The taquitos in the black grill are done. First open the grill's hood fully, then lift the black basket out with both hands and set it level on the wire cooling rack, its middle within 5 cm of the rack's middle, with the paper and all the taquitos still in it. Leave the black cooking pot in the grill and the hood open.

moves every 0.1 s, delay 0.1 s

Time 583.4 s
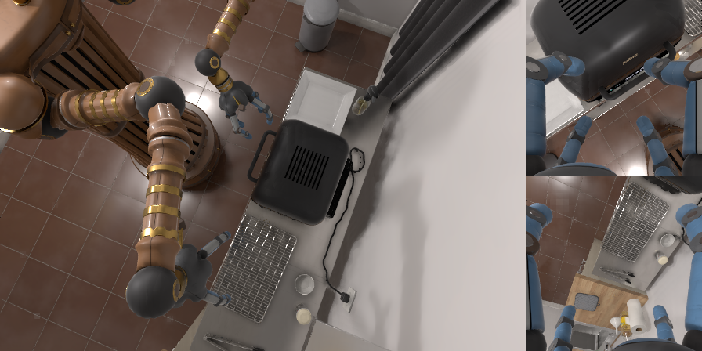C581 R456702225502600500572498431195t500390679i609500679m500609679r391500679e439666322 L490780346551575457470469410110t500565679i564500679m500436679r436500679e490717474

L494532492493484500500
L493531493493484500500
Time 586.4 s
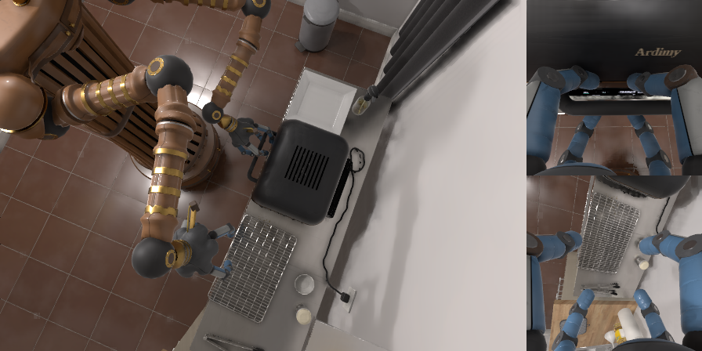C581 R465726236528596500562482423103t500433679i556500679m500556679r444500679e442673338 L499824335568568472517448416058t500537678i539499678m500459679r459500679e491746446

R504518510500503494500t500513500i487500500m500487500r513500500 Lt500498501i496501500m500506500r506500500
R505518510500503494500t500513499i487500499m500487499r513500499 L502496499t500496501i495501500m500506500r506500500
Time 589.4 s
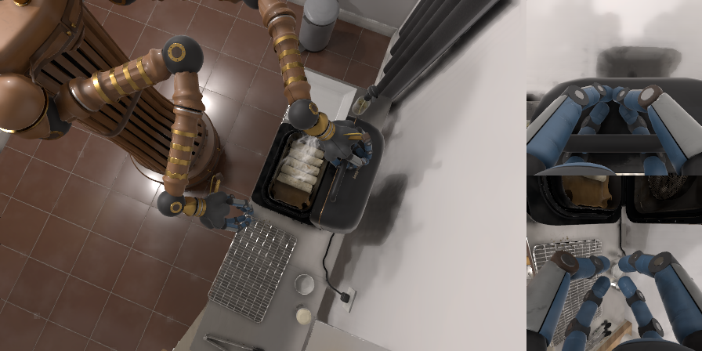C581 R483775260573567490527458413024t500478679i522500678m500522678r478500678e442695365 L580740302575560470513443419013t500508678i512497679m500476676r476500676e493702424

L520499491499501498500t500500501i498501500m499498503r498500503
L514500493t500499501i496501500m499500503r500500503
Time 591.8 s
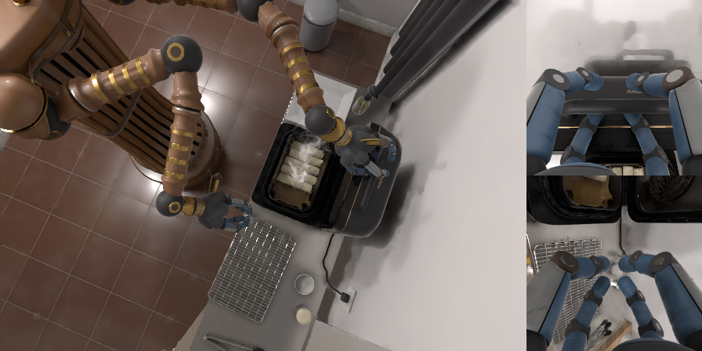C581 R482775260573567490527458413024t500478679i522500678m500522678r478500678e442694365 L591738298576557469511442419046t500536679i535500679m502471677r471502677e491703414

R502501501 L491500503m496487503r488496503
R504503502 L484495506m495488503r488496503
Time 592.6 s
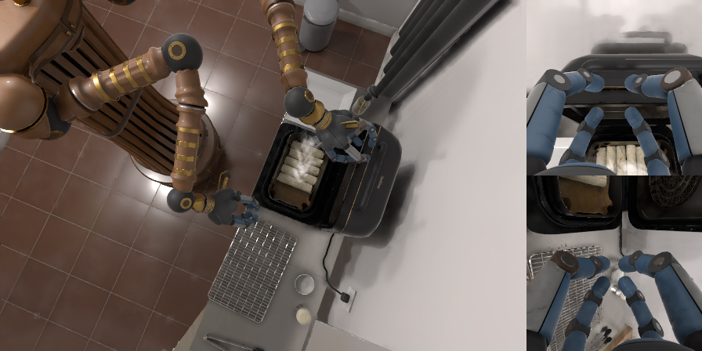C581 R489780263573567490527458413024t500478679i522500678m500522678r478500678e442697368 L575736311575558468511441420049t500532678i531500678m499464678r465499678e494700432

R518513509e499512508 L478529536500502503500t500502501i504500501m500500501r500501501
R519514509e499513508 L477529536500501503500t500501500
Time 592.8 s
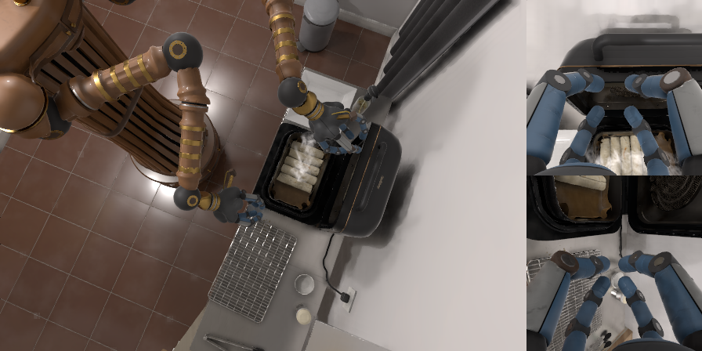C581 R495784266573567490527458413024t500478679i522500678m500522678r478500678e441699371 L569744321573559466510441420048t500533679i532500678m500465678r465500678e495704447

R518513508500501499500e500512504 L477529536500501503500
R518512508e500510503 L477530535500502503500
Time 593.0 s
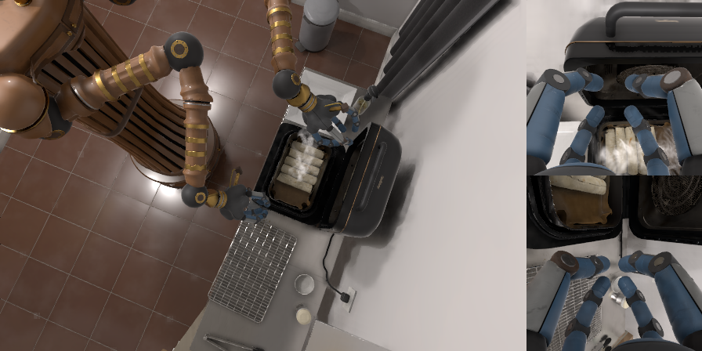C581 R499786267573567490527458413024t500478679i522500678m500522678r478500678e441701372 L566749327572560465511441420049t500534679i534500678m500465679r465500679e494706451

R517513509e500511502 L478532532499502503500
R518513509500500500500e500512502 L479537530499502503500
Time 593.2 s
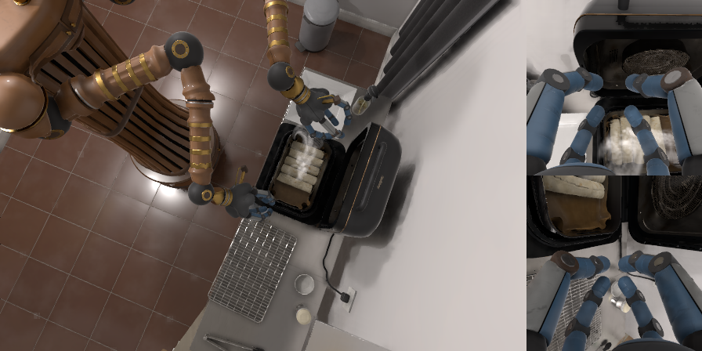C581 R503789269574567490526458413024t500478679i522500678m500522678r478500678e441702373 L561756335571561464510441420050t500535679i534500679m500465679r465500679e493709461

R518514508 L482539525499502503500
R517516506 L484543521500502504500e493526523
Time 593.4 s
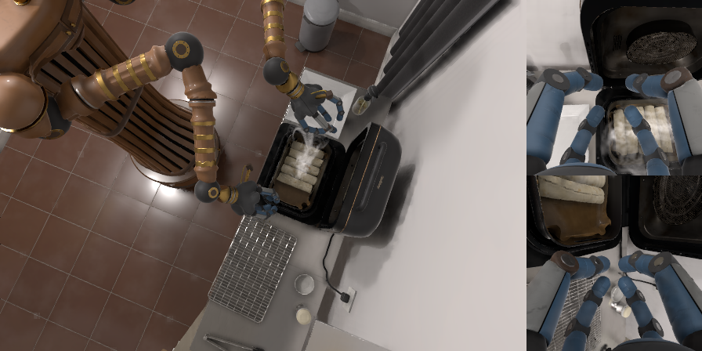C581 R507792272573567490526458413024t500478679i522500678m500522678r478500678e441704374 L557764341569562462510440421050t500535679i534500679m500465679r465500679e492714469

R515516503 L486545515500502504500e494525516
R513517501 L488547510499502503500e494528512
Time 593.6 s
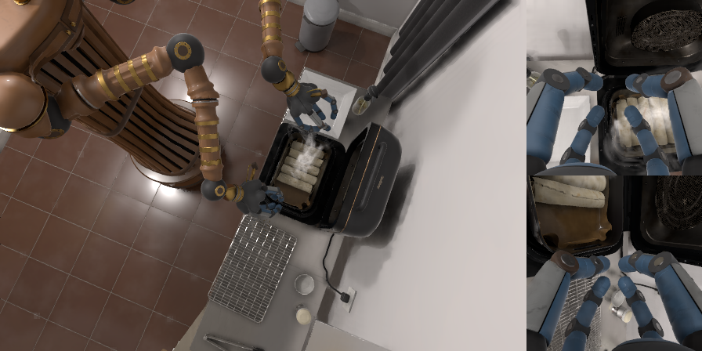C581 R512797273573567490526458413024t500478679i522500678m500522678r478500678e441708374 L554777346566564461511440421050t500535679i534500679m500465679r465500679e489722476

R510516500 L490548506499502503500
R508513499 L493546504499502503500
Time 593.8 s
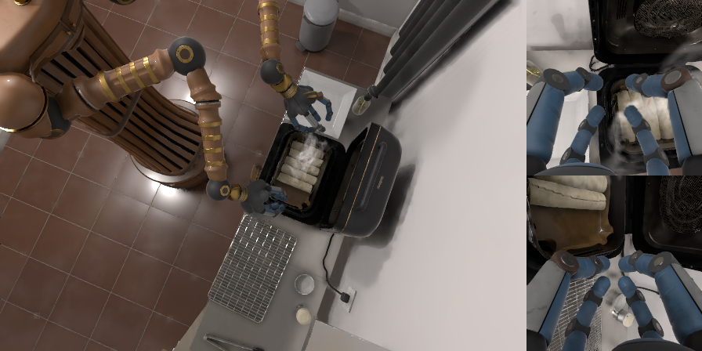C581 R515800273573567490526458413024t500478679i522500678m500522678r478500678e441710374 L552785347565564459511439421050t500535679i534500679m500465679r465500679e489726477

R505512498 L494543502499502503500
R503510498 L493537501499502503500
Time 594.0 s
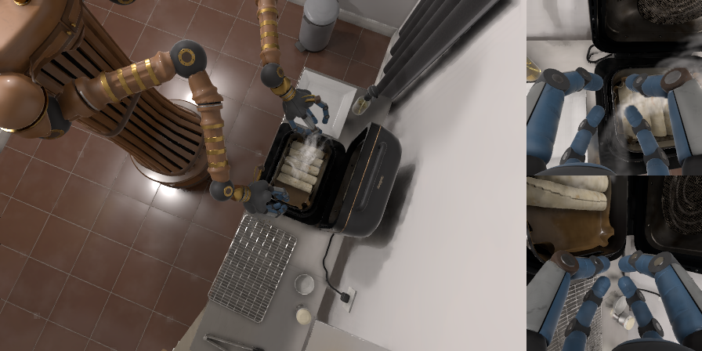C581 R517803273573567490526458413024t500478679i522500678m500522678r478500678e442712373 L551795348562566458511439421050t500535679i534500679m500465679r465500679e487733479

R502507498 L495526501e497514500
R501504498 L496516501500501501500
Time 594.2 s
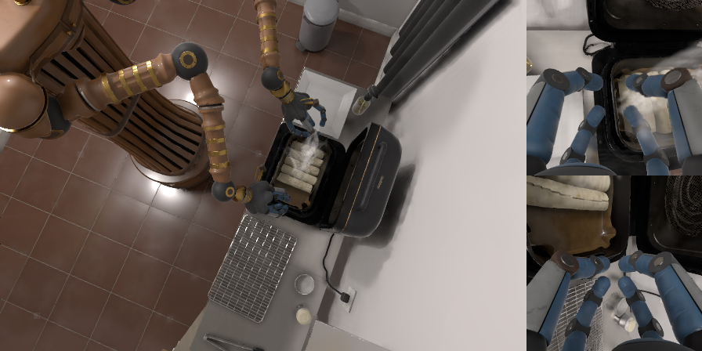C581 R518805273573567489526458413024t500478679i522500678m500522678r478500678e442714372 L550803348561567457512439422050t500535679i534500679m500465679r465500679e486739479

L497507500
hold
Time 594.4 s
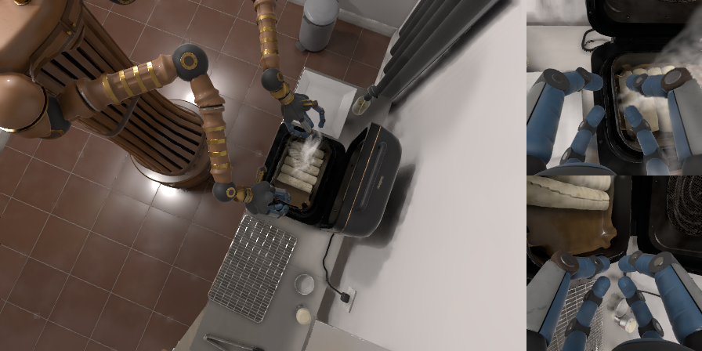C581 R518806272573567489526458413024t500478679i522500678m500522678r478500678e442715371 L549806349560567456511439422050t500535679i534500679m500465679r465500679e485741480

R499499500
hold
hold
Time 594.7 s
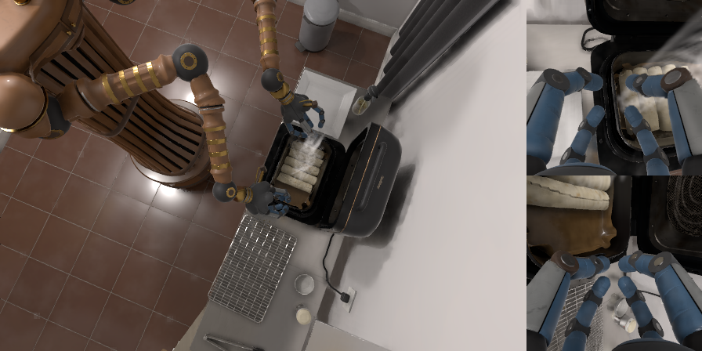C581 R518806272573567489526458413024t500478679i522500678m500522678r478500678e442715371 L549806349560567456511439422050t500535679i534500679m500465679r465500679e485741480

hold
L498498499
hold
L498498499
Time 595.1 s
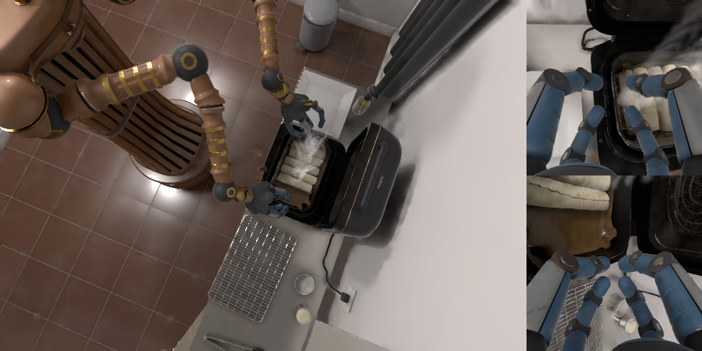C581 R518806272573567489526458413024t500478679i522500678m500522678r478500678e442715371 L549806349560567456511439422050t500535679i534500679m500465679r465500679e485740480

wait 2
R499500499 L499500499m500501500
R502505498 L501504497t500494500i495500500m500506500r506500500
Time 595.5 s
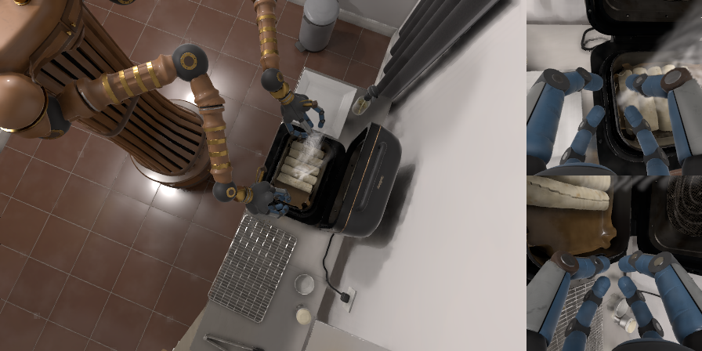C581 R518806272573567489526458413024t500478679i522500678m500522678r478500678e442715371 L549806348560567456511439422050t500535679i534500679m500465679r465500679e485740480

R506511497 L504510494t500488500i489500500m500512500r512500500
R511518496 L508518490t500489500i489500500r512500500
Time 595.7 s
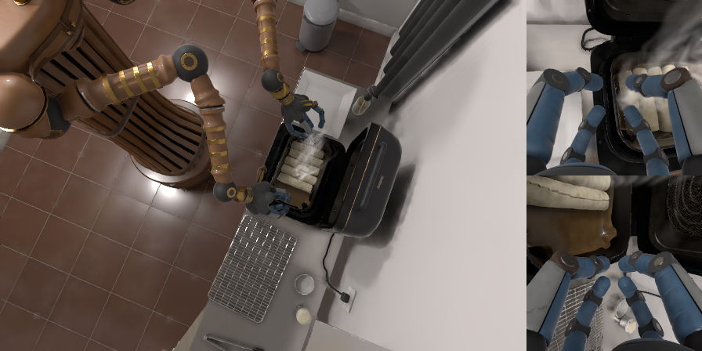C581 R519808272573567489526458413024t500478679i522500678m500522678r478500678e443716370 L550808348560567456511439422043t500531679i532500679m500469679r468500679e486742478

R513523495 L510523487t500496498i494500497m500507497r507500497
R511524496e503522489 L508523490t500487493i480500490m500521489r520500489
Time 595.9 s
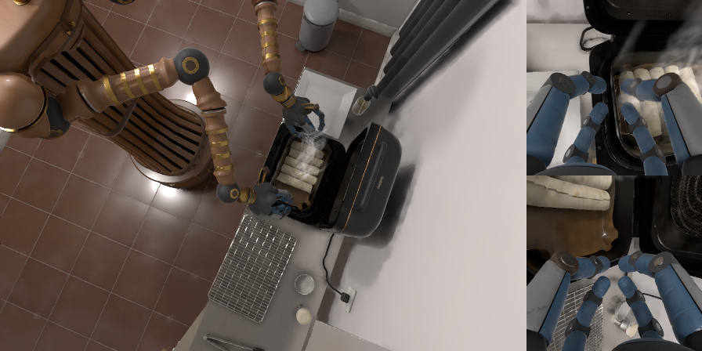C581 R522812271573567490526458413024t500478679i522500678m500522678r478500678e444720368 L552813345560567456511439422028t500523679i525500679m500476679r476500679e486745474

R507521497 L504521493t500499499i499500499m500502499r502500499
R502517499 L501517497t500492497i489500495m500511495r512500495
